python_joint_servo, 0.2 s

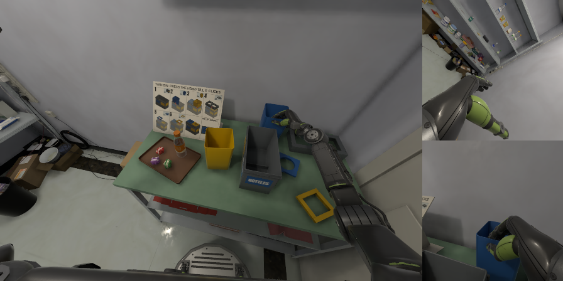R joints 35 31 -16 67 74 -26 -7, 699 -287 171, 54 52 -66, 83 -20 52, 0, tips 16 41 123, 21 54 126, 4 51 124, -13 49 122, -27 50 109. L joints 43 68 7 131 20 -108 141, 416 499 572, 98 17 -3, 17 -96 23, 96, tips 15 12 123, 21 -106 124, 4 -106 125, -13 -107 122, -28 -104 102. Torso joints 454. Base. Head 3 47. Camera 103 5 643, 68 3 -73, 5 -100 0
right.servo_j([0.617, 0.534, -0.281, 1.165, 1.300, -0.451, -0.125])
right.gripper.move(0.000)
right.move_thumb(0.016, 0.041, 0.123)
right.move_index(0.021, 0.054, 0.126)
right.move_middle(0.004, 0.051, 0.124)
right.move_ring(-0.013, 0.049, 0.122)
right.move_little(-0.027, 0.050, 0.109)
left.servo_j([0.755, 1.195, 0.123, 2.283, 0.354, -1.887, 2.462])
left.gripper.move(0.096)
left.move_thumb(0.015, 0.012, 0.123)
left.move_index(0.021, -0.106, 0.124)
left.move_middle(0.004, -0.106, 0.125)
left.move_ring(-0.013, -0.107, 0.122)
left.move_little(-0.028, -0.104, 0.102)
torso.move(0.454)
base.move(0.000, 0.000, 0.000)
head.move(0.051, 0.820)

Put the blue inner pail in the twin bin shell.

right.servo_j([0.617, 0.535, -0.281, 1.170, 1.294, -0.451, -0.119])
right.move_thumb(0.021, 0.076, 0.103)
right.move_index(0.018, 0.028, 0.113)
right.move_middle(0.004, 0.043, 0.119)
right.move_ring(-0.012, 0.043, 0.119)
right.move_little(-0.027, 0.049, 0.109)
left.servo_j([0.754, 1.196, 0.124, 2.283, 0.354, -1.887, 2.462])
